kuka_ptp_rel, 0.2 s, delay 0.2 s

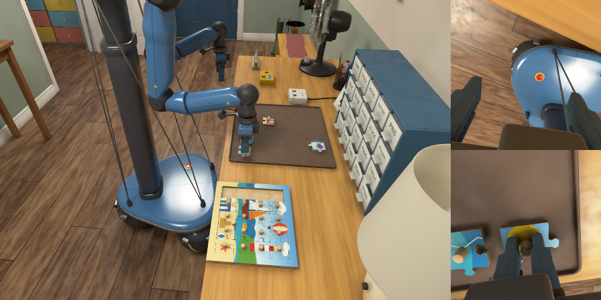R joints 22 -15 122 0 -107 -9, 318 -313 26, 0 0 -100, -22 -98 0, 15. L joints 10 -21 132 0 -111 -10, 290 250 53, 0 0 -100, 0 -100 0, 94. Torso joints 625. Base. Camera 131 -1174 750, 10 76 -64, 99 -13 0

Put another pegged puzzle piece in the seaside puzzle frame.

R: PTP_REL {A1 -0.01, A2 0.13, A3 0.66, A4 0.00, A5 -0.78, A6 0.01}
R: GRIP(0.0)
